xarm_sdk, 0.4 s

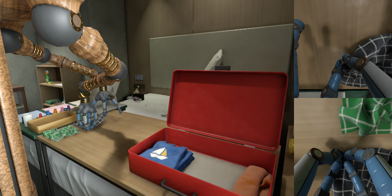R 497 354 18, 1 0 -100, 71 70 1, 14, tips 0 -17 178, 19 0 178, 0 16 179, -17 0 179. L 675 381 68, 0 0 -100, -69 -72 0, 0, tips 0 11 182, 116 0 177, 0 -6 182, -115 0 177. Base. Camera -184 -768 502, 75 63 -23, 64 -77 -4
right.set_servo_cartesian([497.0, 354.1, 18.5, 179.6, 0.3, 134.4])
right.set_gripper_position(61)
right.move_thumb(0.0, -17.3, 178.3)
right.move_index(18.7, -0.2, 178.5)
right.move_middle(0.1, 16.4, 178.9)
right.move_ring(-17.4, 0.3, 178.8)
left.set_servo_cartesian([674.8, 380.6, 67.5, -179.9, 0.0, -43.8])
left.set_gripper_position(0)
left.move_thumb(0.0, 11.2, 182.4)
left.move_index(116.0, 0.3, 177.0)
left.move_middle(0.0, -6.5, 182.3)
left.move_ring(-115.3, 0.0, 176.8)
base.move(0.0, 0.0, 0.0)

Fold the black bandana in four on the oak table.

right.set_servo_cartesian([496.5, 353.8, 15.4, 179.7, 0.2, 134.4])
right.set_gripper_position(7)
right.move_thumb(0.0, -10.9, 178.4)
right.move_index(12.0, -0.3, 178.6)
right.move_middle(0.1, 9.9, 178.9)
right.move_ring(-9.3, 0.3, 178.8)
left.set_servo_cartesian([674.9, 380.7, 67.5, -179.9, 0.0, -43.8])
left.move_thumb(0.0, -12.9, 168.5)
left.move_index(115.6, 0.3, 177.2)
left.move_middle(0.2, 23.1, 164.5)
left.move_ring(-115.4, 0.0, 176.8)
base.move(0.1, 0.1, 0.0)
